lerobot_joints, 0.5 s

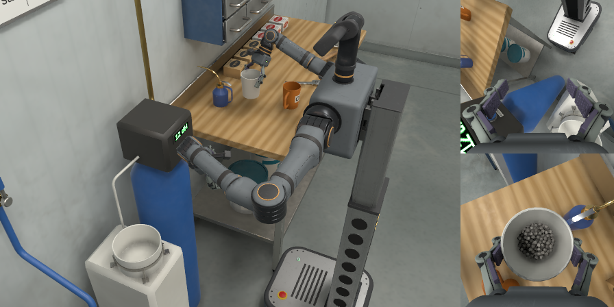R joints 26 49 82 79 -97 117, 547 -381 1041, 25 51 -83, 90 -44 0, 91. L joints -3 83 115 115 -81 49, 387 275 1071, -8 -56 -83, -46 76 -46, 106. Torso joints 778. Camera -183 1319 2135, 34 -69 -64, -90 -43 -1
{"right_j1.pos": 26.1, "right_j2.pos": 48.7, "right_j3.pos": 81.8, "right_j4.pos": 78.5, "right_j5.pos": -96.6, "right_j6.pos": 117.1, "right_grip.pos": 85, "left_j1.pos": -2.7, "left_j2.pos": 82.8, "left_j3.pos": 115.2, "left_j4.pos": 115.3, "left_j5.pos": -81.1, "left_j6.pos": 48.7, "left_grip.pos": 100, "t1.pos": 777.6}

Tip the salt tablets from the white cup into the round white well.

{"right_j1.pos": 25.5, "right_j2.pos": 26.8, "right_j3.pos": 99.3, "right_j4.pos": 59.9, "right_j5.pos": -102.7, "right_j6.pos": 132.2, "right_grip.pos": 73, "left_j1.pos": -2.7, "left_j2.pos": 45.8, "left_j3.pos": 105.6, "left_j4.pos": 100.6, "left_j5.pos": -88.3, "left_j6.pos": 63.7, "left_grip.pos": 100, "t1.pos": 777.4}
